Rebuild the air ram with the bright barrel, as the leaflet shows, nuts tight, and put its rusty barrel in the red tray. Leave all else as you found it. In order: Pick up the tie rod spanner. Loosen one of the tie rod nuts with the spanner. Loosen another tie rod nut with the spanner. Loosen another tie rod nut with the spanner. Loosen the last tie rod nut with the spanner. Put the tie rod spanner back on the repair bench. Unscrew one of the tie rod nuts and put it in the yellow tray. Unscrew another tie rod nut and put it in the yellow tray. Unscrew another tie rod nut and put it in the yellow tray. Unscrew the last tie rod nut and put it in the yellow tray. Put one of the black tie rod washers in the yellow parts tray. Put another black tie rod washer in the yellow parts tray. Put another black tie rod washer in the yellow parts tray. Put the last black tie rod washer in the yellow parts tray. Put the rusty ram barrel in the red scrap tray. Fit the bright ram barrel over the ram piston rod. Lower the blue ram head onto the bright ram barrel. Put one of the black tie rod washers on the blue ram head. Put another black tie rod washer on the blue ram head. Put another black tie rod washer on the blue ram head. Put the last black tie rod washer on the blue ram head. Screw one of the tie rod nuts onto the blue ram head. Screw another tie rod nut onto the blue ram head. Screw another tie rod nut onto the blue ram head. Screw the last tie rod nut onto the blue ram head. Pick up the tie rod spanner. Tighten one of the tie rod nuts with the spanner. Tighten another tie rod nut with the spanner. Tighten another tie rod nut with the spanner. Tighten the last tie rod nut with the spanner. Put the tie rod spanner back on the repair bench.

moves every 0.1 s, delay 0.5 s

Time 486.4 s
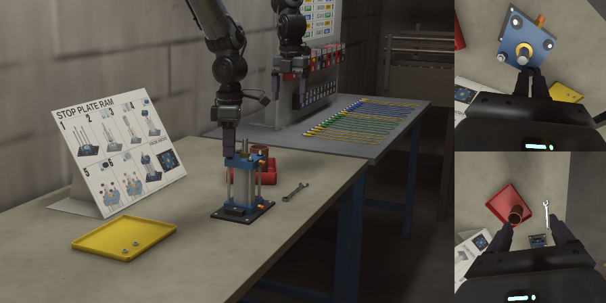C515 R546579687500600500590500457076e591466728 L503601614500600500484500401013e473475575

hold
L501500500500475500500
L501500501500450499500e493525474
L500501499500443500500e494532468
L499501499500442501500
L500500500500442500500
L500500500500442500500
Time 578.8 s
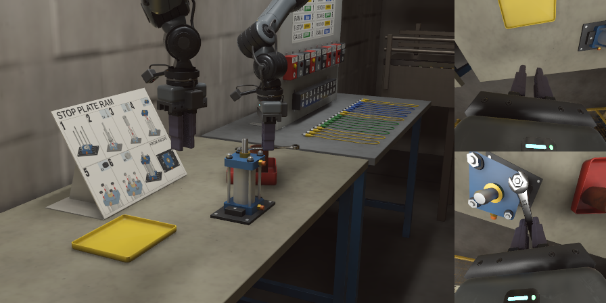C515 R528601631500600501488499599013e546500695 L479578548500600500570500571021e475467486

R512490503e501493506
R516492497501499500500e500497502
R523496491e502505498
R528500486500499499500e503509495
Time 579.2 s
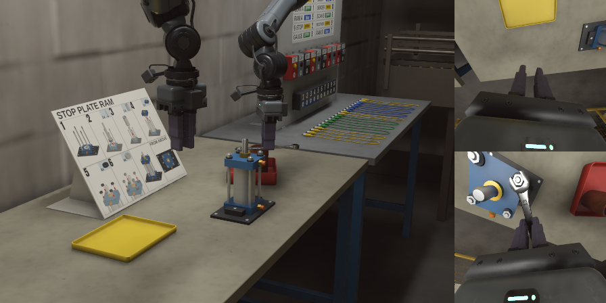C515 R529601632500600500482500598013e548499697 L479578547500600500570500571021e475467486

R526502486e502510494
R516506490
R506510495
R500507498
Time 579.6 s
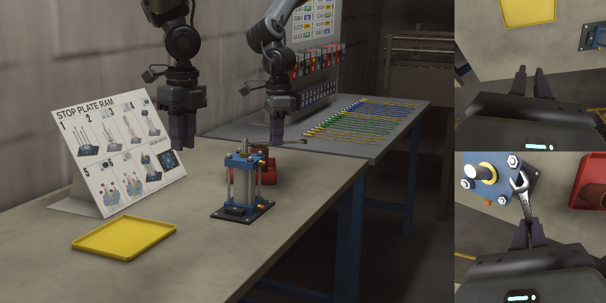C515 R535597633499600500482500598013e549497700 L479578548500600500570500571021e475467486

hold
hold
R499500500
R498500500
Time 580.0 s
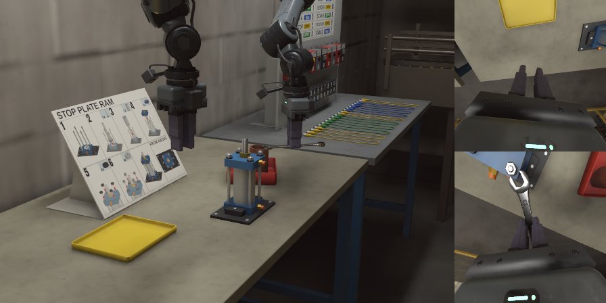C515 R545599628500600500481500598013e550501697 L479579547500600500570500571021e475467486

R497500499
R497500499
R497500499
R497499499
R497499499
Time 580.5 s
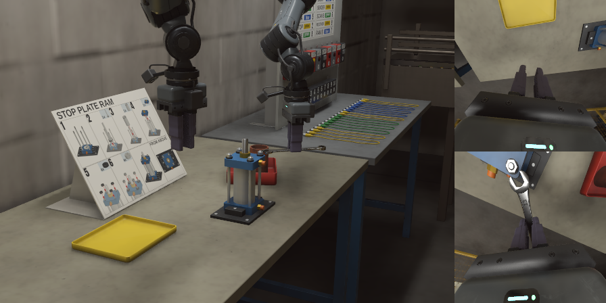C515 R545601627500600500481500598013e551502696 L479578547500600500570500571021e475467486

R497500499500500501500
hold
hold
R498499501500498500500
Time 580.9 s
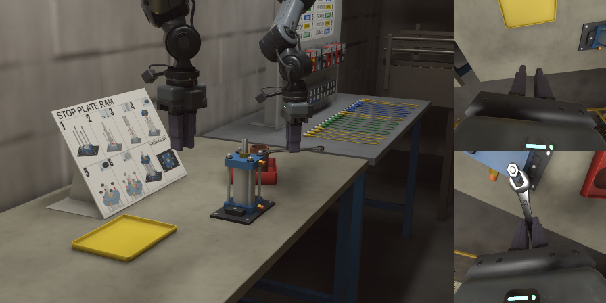C515 R544601627500600500481500598013e550502696 L479578547500600500570500571021e475467486

R496499500
R496500497500501500500
R497500495500505500500
R497500497500503500500
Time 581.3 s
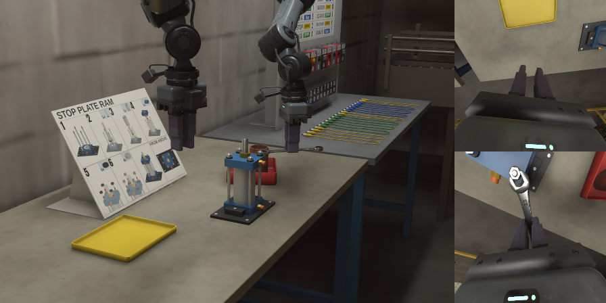C515 R544601626500600500480500598013e550502695 L479578547500600500570500571021e475467486

R497500499
R499500493500510500500
R501500486500522500500
R499500482500528500500
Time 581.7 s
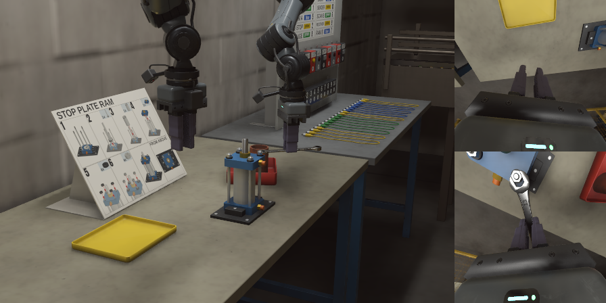C515 R542601626500600500480500598013e549502695 L479578547500600500570500571021e475467486

R498500481499529500500
R495500481499529501500
R493500482499529501500e497509485
R491500482499529500500e489501485
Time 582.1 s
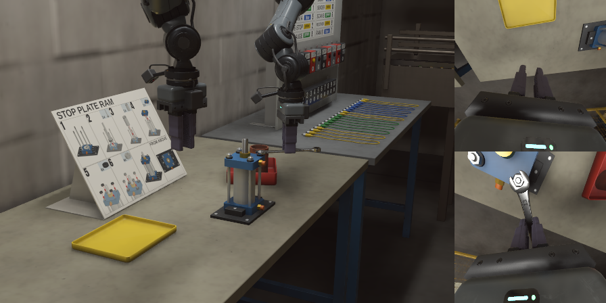C515 R542601624500600500488500599013e548504693 L479578547500600500570500571021e475467486

R489500483499529500500e488500485
R487500484499529501500e487497486
R486500486499529501500e489498487
R487500488499525501500e491497490
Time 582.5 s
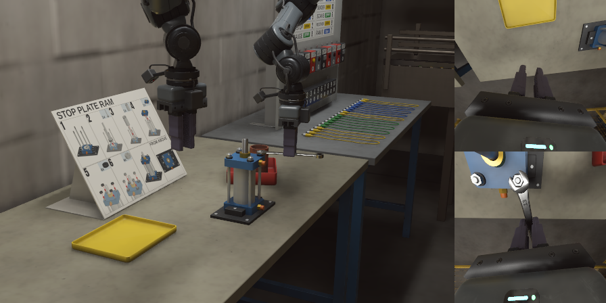C515 R541601616500600501530499595013e549510686 L479578547500600500570500571021e475467486

R489500492499519501500e491495493
R492499495499512501500e495496496
Re499499500
hold
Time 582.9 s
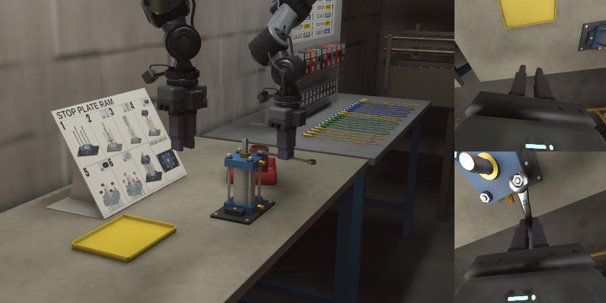C515 R538601609501600501566499575013e543510679 L480579547500600500570500571021e475467486

hold
R495499498500507501500
R493499497500510501500
R492499496500511501500
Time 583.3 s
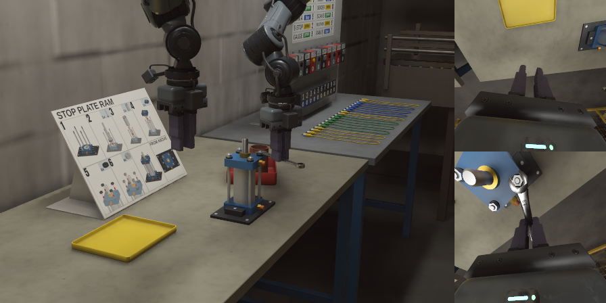C515 R534601606501600501583499556013e540509675 L479578547500600500570500571021e475467486

R492499497499511501500
R493499498499508501500
hold
R496499499
